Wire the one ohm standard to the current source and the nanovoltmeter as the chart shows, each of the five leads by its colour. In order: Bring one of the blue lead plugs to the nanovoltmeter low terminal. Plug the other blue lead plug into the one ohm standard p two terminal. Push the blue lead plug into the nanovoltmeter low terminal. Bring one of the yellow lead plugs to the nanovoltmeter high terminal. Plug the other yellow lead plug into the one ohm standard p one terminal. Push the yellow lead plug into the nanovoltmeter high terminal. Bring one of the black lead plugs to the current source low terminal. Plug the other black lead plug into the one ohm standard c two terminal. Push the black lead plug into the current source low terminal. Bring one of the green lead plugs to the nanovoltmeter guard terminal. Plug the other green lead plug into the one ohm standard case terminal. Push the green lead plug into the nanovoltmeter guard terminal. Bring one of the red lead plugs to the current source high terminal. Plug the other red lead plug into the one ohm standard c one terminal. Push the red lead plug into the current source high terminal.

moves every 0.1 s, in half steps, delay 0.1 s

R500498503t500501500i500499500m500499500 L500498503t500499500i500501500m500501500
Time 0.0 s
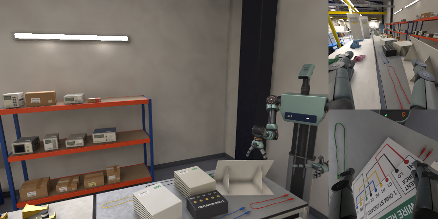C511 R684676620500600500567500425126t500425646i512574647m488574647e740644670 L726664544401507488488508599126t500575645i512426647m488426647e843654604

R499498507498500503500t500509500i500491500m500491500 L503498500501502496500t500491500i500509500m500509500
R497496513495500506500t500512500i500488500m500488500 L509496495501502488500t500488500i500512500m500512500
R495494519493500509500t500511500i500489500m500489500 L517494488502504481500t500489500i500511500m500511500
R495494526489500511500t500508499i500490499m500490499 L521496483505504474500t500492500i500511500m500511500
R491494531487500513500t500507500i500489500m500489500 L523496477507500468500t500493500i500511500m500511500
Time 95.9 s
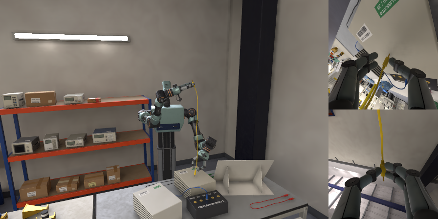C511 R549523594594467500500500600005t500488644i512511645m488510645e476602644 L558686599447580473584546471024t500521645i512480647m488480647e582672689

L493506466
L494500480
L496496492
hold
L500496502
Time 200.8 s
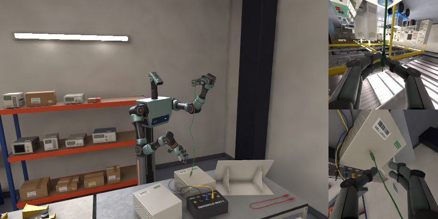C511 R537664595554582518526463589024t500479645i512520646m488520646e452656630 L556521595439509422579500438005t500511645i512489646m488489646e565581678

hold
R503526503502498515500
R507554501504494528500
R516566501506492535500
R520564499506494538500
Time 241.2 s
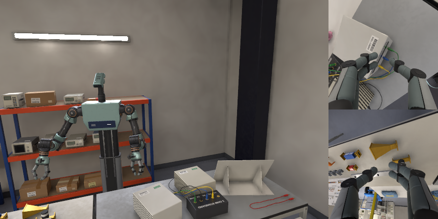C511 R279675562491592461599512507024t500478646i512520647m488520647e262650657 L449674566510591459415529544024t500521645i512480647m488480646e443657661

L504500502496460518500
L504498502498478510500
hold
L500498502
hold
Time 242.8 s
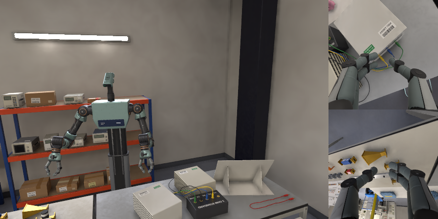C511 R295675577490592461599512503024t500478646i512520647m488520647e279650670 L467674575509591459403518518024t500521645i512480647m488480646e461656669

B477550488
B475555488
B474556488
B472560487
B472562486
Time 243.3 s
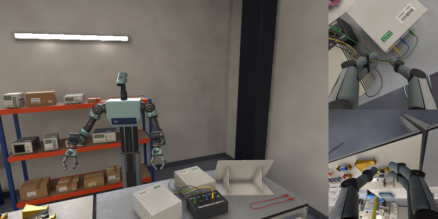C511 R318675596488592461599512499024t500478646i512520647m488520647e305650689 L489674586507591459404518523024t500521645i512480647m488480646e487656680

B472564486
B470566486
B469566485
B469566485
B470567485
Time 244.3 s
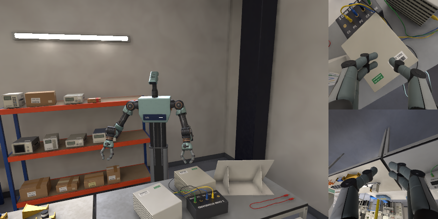C511 R377675636484592463599512488024t500478646i512520647m488520647e374650730 L546674608503591458407518533024t500521645i512480647m488480646e554656702

B474558487
B474557487
B475554488
B477550489
B479546490
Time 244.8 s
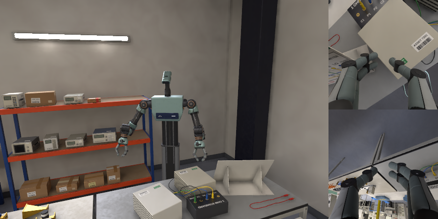C511 R404675652482592464598512483024t500478646i512520647m488520647e407650747 L572674616501591458409518537024t500521645i512480647m488480646e585656709

B481542491
B483537492
B485533493
B487528494
B489522495
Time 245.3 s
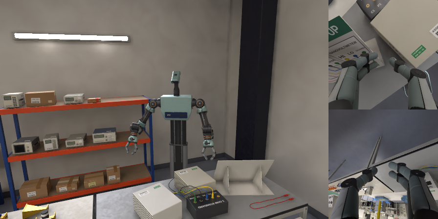C511 R423675662481591464597512480024t500478646i512520647m488520647e429650757 L589674620499591458410518540024t500521645i512480647m488480646e606656714

B491517496
B494512497
B497507498
B499503499
B498505499
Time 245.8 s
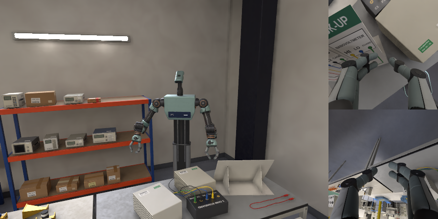C511 R429675665481591464597512479024t500478646i512520647m488520647e438650761 L595674622499591458411518541024t500521645i512480647m488480646e614656715

B496509498
B493515497
B490520496
B487526495
B485531494
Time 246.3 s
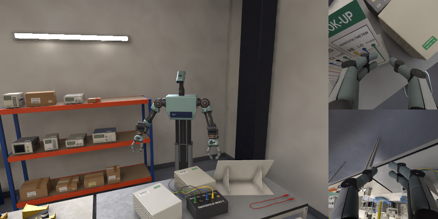C511 R435675668481592465597512478024t500478646i512520647m488520647e444650763 L600674623499591458411518542024t500521645i512480647m488480646e620656716

B483536493
B482540492
B480544491
B478548490
B476552489
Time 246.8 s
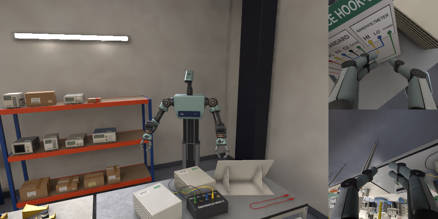C511 R455676677480592465596512475024t500478646i512520647m488520647e466650771 L619674627497591458413518545024t500521645i512480647m488480646e640656719

B474556489
B473558488
B471562487
B470564487
B469566487
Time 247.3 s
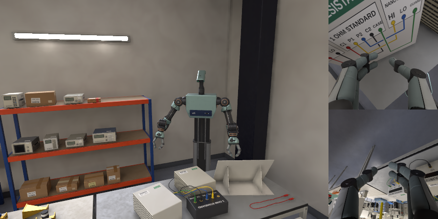C511 R484675689478592466595512471024t500478646i512520647m488520647e498650783 L646674632496591458415518549024t500521645i512480647m488480646e670656723

B469566487
B469567487
B469567486
B470567486
B469567486
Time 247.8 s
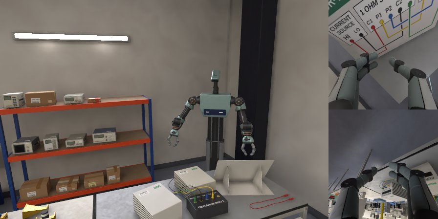C511 R520675702476591467593512466024t500478646i512520647m488520647e538650794 L678674636493591459417518553024t500521645i512480647m488480646e706656726

B469567487
B470565487
B471563487
B472560488
B473558488
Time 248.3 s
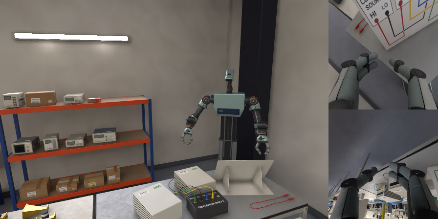C511 R554675712474591469592512462024t500478646i512520647m488520647e577650803 L709674639491591459420518557024t500521645i512480647m488480646e742656727

B474556488
B476552489
B477548491
B479544491
B482539492
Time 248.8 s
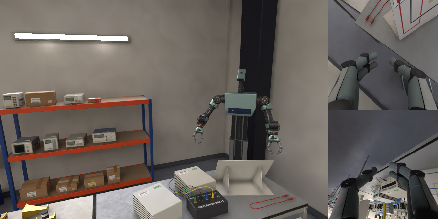C511 R583675719473591470590512458024t500478646i512520647m488520647e610650809 L735674639489591460422518560024t500521645i512480647m488480646e772656726

B484535493
B485531494
B488526495
B490521496
B493515497
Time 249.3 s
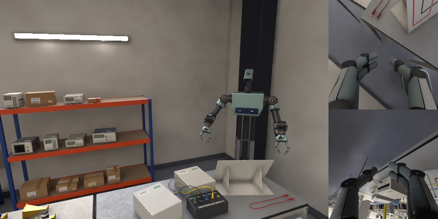C511 R600675722473591470589512456024t500478646i512520647m488520647e631650812 L750674639488591460424518562024t500521645i512480647m488480646e790656725

B495510498
hold
B500505496
B503512490
B506522481
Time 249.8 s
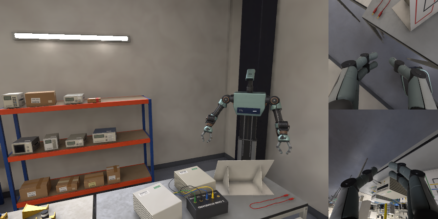C511 R603675724473592471588512455024t500478646i512520647m488520647e636650813 L752674639488591460425518563024t500521645i512480647m488480646e795656724

B509532473
B511541466
B514550459
B516555454
B518560450
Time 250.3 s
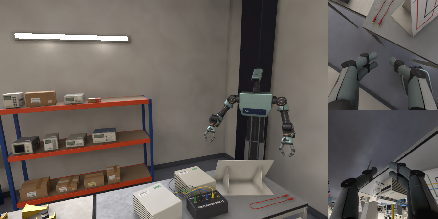C511 R612675726469591474582512444024t500478646i512520647m488520647e653650811 L749674624483591462433518572024t500521645i512480647m488480646e802656705

B518563447
B519565445
B520566444
B519563446
B518561448
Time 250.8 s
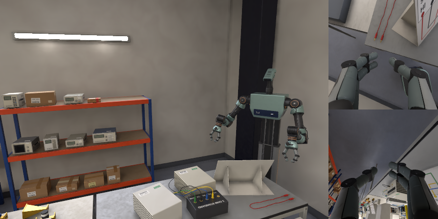C511 R626675728464591481569512429024t500478646i512520647m488520647e683650803 L740674600476591466449518584024t500521645i512480647m488480646e807656670

B517557452
B515550458
B512543463
B509534471
B507526478
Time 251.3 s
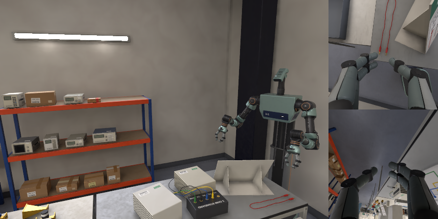C511 R637675726462592487557512419024t500478646i512520647m488520647e707650791 L729675582471591470463518591024t500521645i512480647m488480646e807656639

B504516487
hold
hold
hold
hold
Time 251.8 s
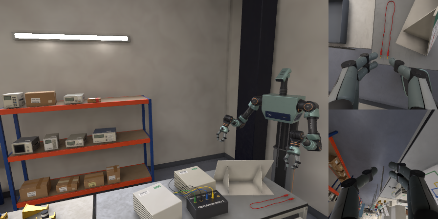C511 R640675727461591488554512417024t500478646i512520647m488520647e713650788 L727674579470591471466518592024t500521645i512480647m488480646e806656631

hold
hold
L500522484507502492500
L498544471512502484500
L496562460518504478500
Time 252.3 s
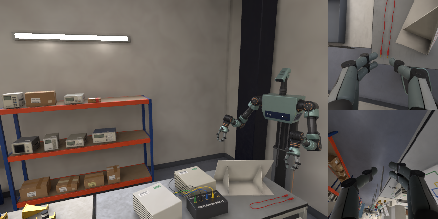C511 R640675727461591488554512417024t500478646i512520647m488520647e713650788 L726678577473593474467516593024t500521645i512480647m488480646e805656630

L495574453522504474500
L496580451522502474500
L498580460519502479500
L503582472517502482500
L505582480515500486500
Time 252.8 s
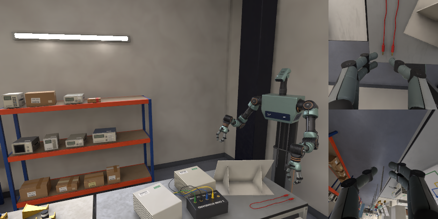C511 R639675726461592488554512417024t500478646i512520647m488520647e713650788 L725699566494600494472504596024t500521645i512480647m488480646e792649621

L505574491510500492500
L504560500
L505534503
L503508502
L503498502500500500500
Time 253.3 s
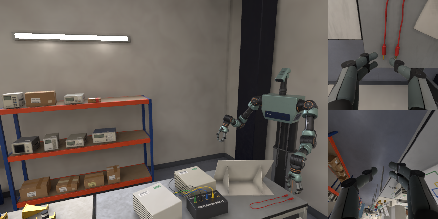C511 R639675727461592488554512417024t500478646i512520647m488520647e713650788 L726714564500600500472500596024t500521645i512480647m488480646e784644618

L502498501
hold
hold
L497520501
L496540500498500499500
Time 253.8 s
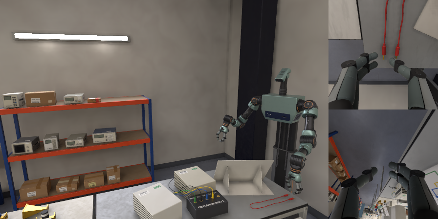C511 R639675727461592488554512417024t500478646i512520647m488520647e713650788 L726715564500600500472500596024t500521645i512480647m488480646e784644618

L497550501
L497548501
L501538503
L502526501
L503516502
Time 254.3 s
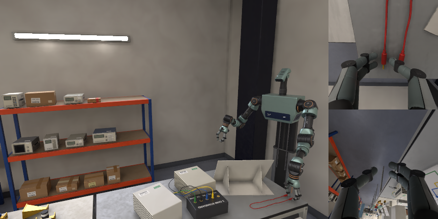C511 R639675727461592488554512417024t500478646i512520647m488520647e713650788 L725727564501600500472500596024t500521645i512480647m488480646e778640617

L503508502
L503504502
hold
hold
hold
Lt500496500i500504500m500503500
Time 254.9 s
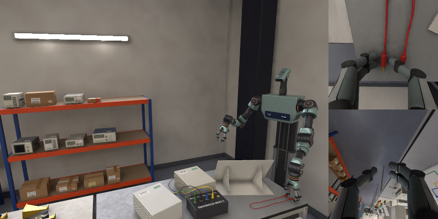C511 R639675727461592488554512417024t500478646i512520647m488520647e713650788 L725729564500600500472500596024t500521645i512480646m488480646e776638616

Lm500504500
Lt500496500i500505500
Lt500496500i500505500m500504500
Lt500496500i500505500m500504500
Lt500496500i500505500m500504500
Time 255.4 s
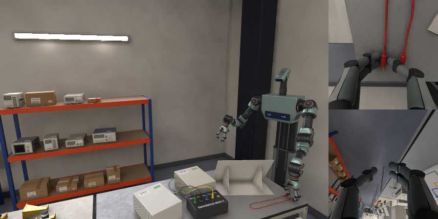C511 R639675727461592488554512417024t500478646i512520647m488520647e713650788 L725729564500600500472500596015t500517645i512485646m488484646e776638616

Lt500496500i500505500m500504500
Lt500496500i500505500m500504500
Lt500501500i500499500m500504500
Lt500495498i500504498m500503499
Lt500485493i500511495m500510495
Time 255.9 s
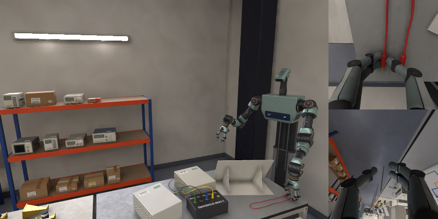C511 R639675727461592488554512417024t500478646i512520647m488520647e713650788 L725729564500600500472500596009t500515646i512489647m488488647e776638616

L503502502t500476488i500518492m500516492
Lt500475486i500520490m500518491
Lt500476487
hold
Lt500477488i500519491
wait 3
L503494502
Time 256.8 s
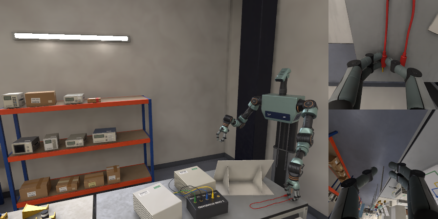C511 R639675727461592488554512417024t500478646i512520647m488520647e713650788 L725729564500600500472501596006t500513644i512490646m488489646e776638616

L503484502
L504466500
L503454502
L503466502
hold
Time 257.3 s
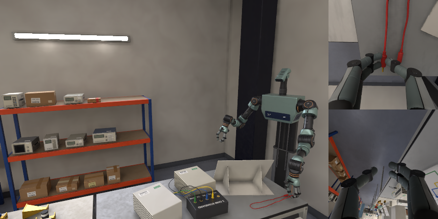C511 R639675727461592488554512417024t500478646i512520647m488520647e713650788 L725722564500600499472501596006t500513644i512490646m488489646e780641618

hold
hold
L500482500
L498464499499502502500
L499448497496510502500
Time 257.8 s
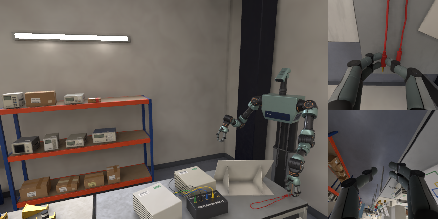C511 R639675727462592488554512417024t500478646i512520647m488520647e713650788 L725720564500600500472500596006t500513644i512490646m488489646e780642618

L498440499496516502500
L497436501494524503500
L497440501492532502500
L496444500491534504500
L496448500489534503500
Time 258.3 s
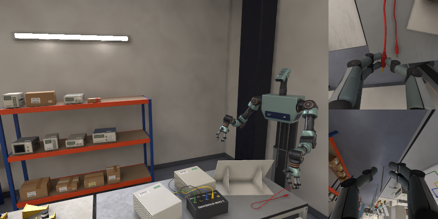C511 R639675727461592488554512417024t500478646i512520647m488520647e713650788 L723704563497600494493506600006t500513644i512490646m488489646e785645619

L496436500489536503500
L494420499486538504500
L492400498484544504500
L493388500481550505500
L492382502478558506500
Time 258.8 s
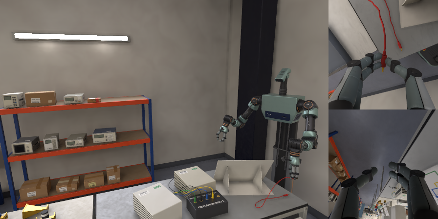C511 R639675727461592488554512417024t500478646i512520647m488520647e713650788 L721683562489598483529519594006t500513644i512490646m488489646e788647620

L492384505476564505500
L492390505476566505500
L491396504474568505500
L492396502471568506500
L494394503471568506500
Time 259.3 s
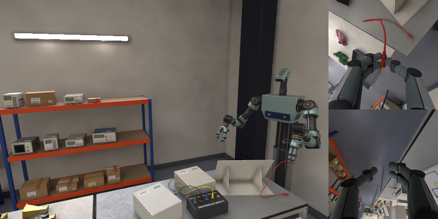C511 R639675727461592488554512417024t500478646i512520647m488520647e713650788 L718653563470591472574540553006t500513644i512490646m488489646e791645615

L495396504468564507500
L494396506467564508500
L495398509465564507500
L495396509464566506500
L496400511464564506500
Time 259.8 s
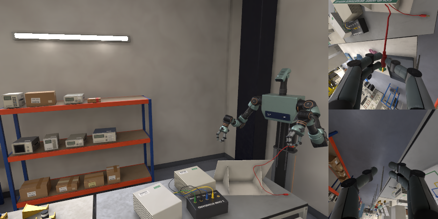C511 R639675727461592488554512417024t500478646i512520647m488520647e713650788 L715625564447580471585552488006t500513644i512490646m488489646e795637605

L497398512463562508500
L497398512460560509500m500519491
L498392511459560511500
L498386511459556511500
L501384510463548511500
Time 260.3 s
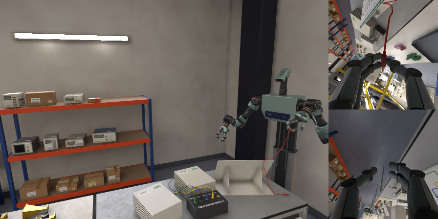C511 R639675727461592488554512417024t500478646i512520647m488520647e713650788 L713597567428566480557540428006t500513644i512490646m488490646e800625594

L500382512467544508500
L500388512473538507500
L497392510473534507500
L493392508469532509500
L490390508464530514500
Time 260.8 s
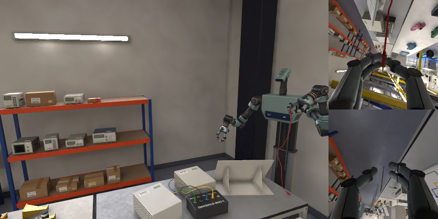C511 R639675727461592488554512417024t500478646i512520647m488520647e713650788 L712567570418556491522518404006t500513644i512490646m488490646e791608588

L489388510462528517500
L489384510461524519500
L488380509464520518500
L487374511469514517500
L485376514475508515500
